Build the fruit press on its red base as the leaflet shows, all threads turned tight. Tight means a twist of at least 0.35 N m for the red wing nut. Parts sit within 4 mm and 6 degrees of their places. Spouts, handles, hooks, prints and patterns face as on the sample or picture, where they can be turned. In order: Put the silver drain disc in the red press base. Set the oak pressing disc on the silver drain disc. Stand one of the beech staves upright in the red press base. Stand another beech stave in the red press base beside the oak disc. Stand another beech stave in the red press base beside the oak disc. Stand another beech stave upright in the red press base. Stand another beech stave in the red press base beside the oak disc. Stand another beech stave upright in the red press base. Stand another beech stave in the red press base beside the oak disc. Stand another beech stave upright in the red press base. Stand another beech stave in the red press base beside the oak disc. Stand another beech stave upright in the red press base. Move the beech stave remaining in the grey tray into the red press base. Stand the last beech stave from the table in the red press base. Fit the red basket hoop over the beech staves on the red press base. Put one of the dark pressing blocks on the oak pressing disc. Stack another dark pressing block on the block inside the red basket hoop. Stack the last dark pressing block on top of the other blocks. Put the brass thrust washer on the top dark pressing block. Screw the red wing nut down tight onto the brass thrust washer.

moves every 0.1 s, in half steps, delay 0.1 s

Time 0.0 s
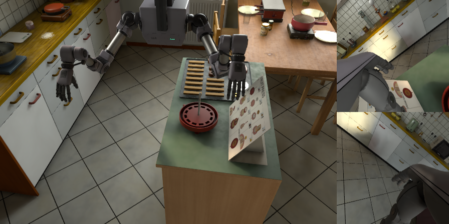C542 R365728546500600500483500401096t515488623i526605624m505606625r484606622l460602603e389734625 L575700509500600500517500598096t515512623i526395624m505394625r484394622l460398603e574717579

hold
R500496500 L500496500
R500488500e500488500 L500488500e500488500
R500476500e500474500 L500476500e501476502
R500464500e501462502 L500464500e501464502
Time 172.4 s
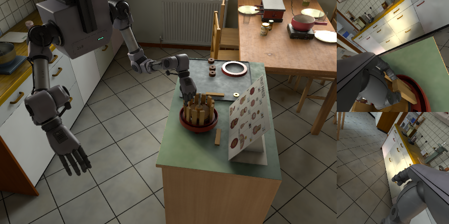C542 R421685399500600500572500430096t515488623i526605624m505606625r484606622l460602603e368691463 L522741537503600497470504595011t514471624i522435625m505455565r488458558l472460553e456723607

L504508500500498500500
L506508501
L504510500
L504510502
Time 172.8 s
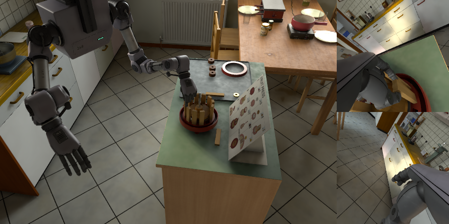C542 R421685399500600500572500430096t515488623i526605624m505606625r484606622l460602603e368691463 L523743537503600497469504595011t514471624i522435625m505455565r488458558l472460553e456723607

L502508501
L502504501
hold
hold
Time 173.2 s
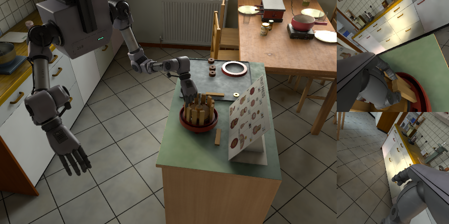C542 R421685399500600500572500430096t515488623i526605624m505606625r484606622l460602603e368691463 L524744537503600497469504595011t514471624i522435625m505455565r488458558l472460553e456723608

L500502500t502495499i500504499m500500501r500500501
Lt501498500i500501500r500500501
L500502500t500501500i500499500m500500499r500500499
L501498498m500500499r500500499
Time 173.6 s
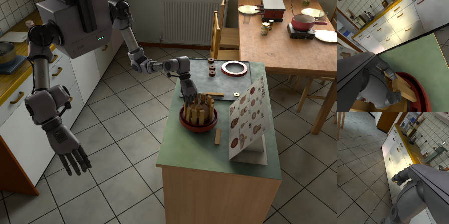C542 R421685399500600500572500430096t515488623i526605624m505606625r484606622l460602603e368691463 L524744537503600497469504595012t515471625i522434625m505455566r488458559l472460553e456723608

L500480500t500501500i500499500
L500458504501502498500t500501500i500499500
L501444522502508496500t500503500i500497500
L502444546502514494500t500504500i500496500m500500501r500500501
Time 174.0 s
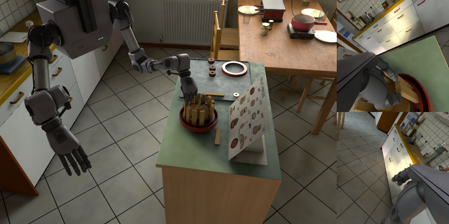C542 R421685399500600500572500430096t515488623i526605624m505606625r484606622l460602603e368691463 L524739538504600497470504595014t514473625i522433625m505455565r488458557l472460553e457722608

L513468582502518490500t500505500i500497500m500501505r500501504l500501503
L523498603501518487500i500499500m500501507r500501505l500501504
L537520613501518487500t501502500m500501507r500501506l500501504
L547532605501518487500m500500505r500501505l500501504
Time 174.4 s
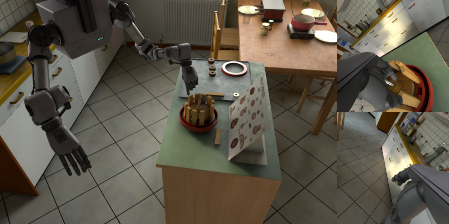C542 R421685399500600500572500430096t515488623i526605624m505606625r484606622l460602603e368691463 L528734556512599497483505598020t514478625i523429625m505456570r489459562l473461556e467716632

L556542598499516487500
L562548594498514484500l500501502
L568554590499510482500
L569556584500508480500
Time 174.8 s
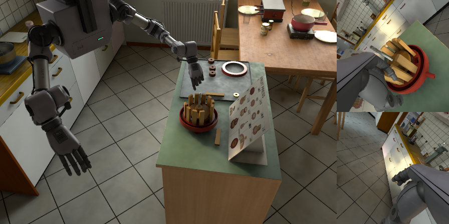C542 R421685399500600500572500430096t515488623i526605624m505606625r484606622l460602603e368691463 L541743576522597496494506600020t515478625i523430625m505456574r489460566l473462559e478693663

L569560579500506480500
L567566576498506480500
L560576569499504478500
L547582557499502478500
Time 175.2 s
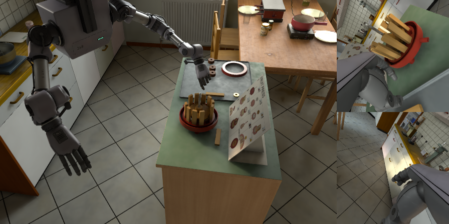C542 R421685399500600500572500430096t515488623i526605624m505606625r484606622l460602603e368691463 L556756593535593493500507600020t515478625i523430625m505456574r489460566l473462560e480686667

L528576536499502482500
L514560519499500487500
L504534506
hold
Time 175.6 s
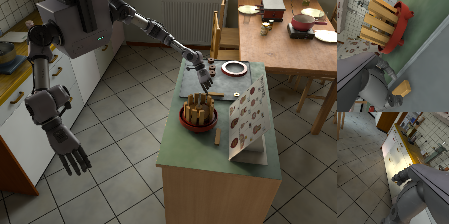C542 R421685399500600500572500430096t515488623i526605624m505606625r484606622l460602603e368691463 L561770600546589492501509600020t515478625i523430625m505456574r489460566l473462560e477694662

hold
hold
hold
L499516497503500499500t500498500
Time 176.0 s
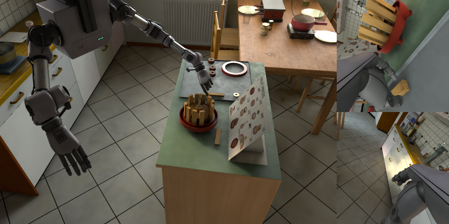C542 R421685399500600500572500430096t515488623i526605624m505606625r484606622l460602603e368691463 L561771600546588492501508600020t515478625i523430625m505456574r489460566l473462560e476695661

L501530494t500495500i500504500
L499528493t500494500
L501510498t500494500i500504500
L499506502t500495500i500505500
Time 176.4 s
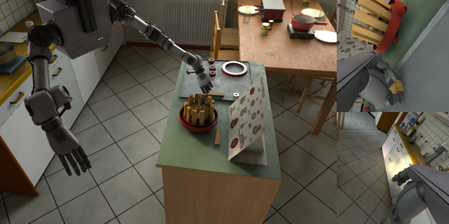C542 R421685399500600500572500430096t515488623i526605624m505606625r484606622l460602603e368691463 L561775599547588493501507600014t515474625i522433626m505456574r489460566l473462560e475699658

L498510499t500495500
L499512502t500498499i500501500
L498508504t501496499i500501500m500500499r500500499l500500499
L504484502i500501499m500500498r500500498l500500498
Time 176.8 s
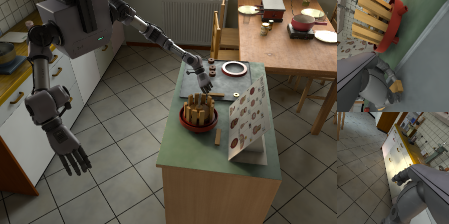C542 R421685399500600500572500430096t515488623i526605624m505606625r484606622l460602603e368691463 L561775598547588492501508600012t514472625i522434626m505456574r489460566l473462560e475699658

L511454500t501495499i500503499m500500497
L529426497i500504499r500499498l500500498
L545416495
L561422489
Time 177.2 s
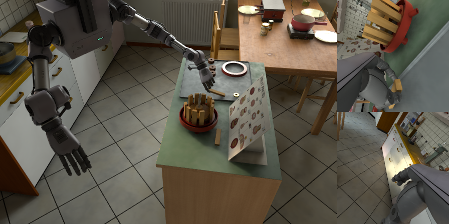C542 R421685399500600500572500430096t515488623i526605624m505606625r484606622l460602603e368691463 L565765598547588493501507600011t515471625i522434625m505456571r489459563l473462557e478694661

L575434488
L586452487
L588464487
L570468488
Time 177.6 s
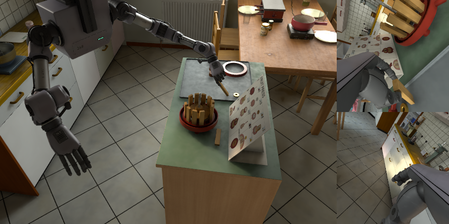C542 R421685399500600500572500430096t515488623i526605624m505606625r484606622l460602603e368691463 L582752596546588493501507600011t515471625i522434626m505456571r489459563l473462557e488691655

L547468492
L522480499
hold
hold
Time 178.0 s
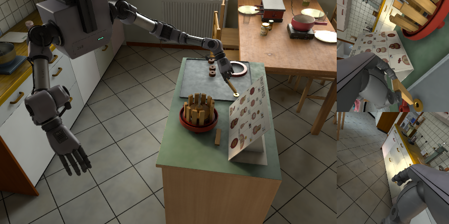C542 R421685399500600500572500430096t515488623i526605624m505606625r484606622l460602603e368691463 L590747595546588493501507600011t515471625i522434626m505456571r489459563l473462557e494691645

hold
L485484485499502502500t501495499i500505499m500500499r500500499
L466464468500504504500t501494499i500506499m500500498r500500498l500499499
L448446454501504509500i500507498m500500497l500499498
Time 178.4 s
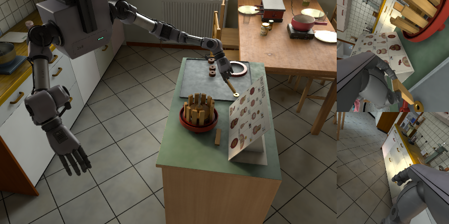C542 R421685399500600500572500430096t515488623i526605624m505606625r484606622l460602603e368691463 L588745593546589492502507600011t515471625i522434626m505456570r489459562l473462557e494691646

L435434442502506512500m500500497r500500497
L427430436502506512500t501493498r500499498l500499498
L423430435501506513500t501491497i499508498m500500498r500499498l500499498
L423432435503508514500t501490497i499509498m500500497r500499498l500499498
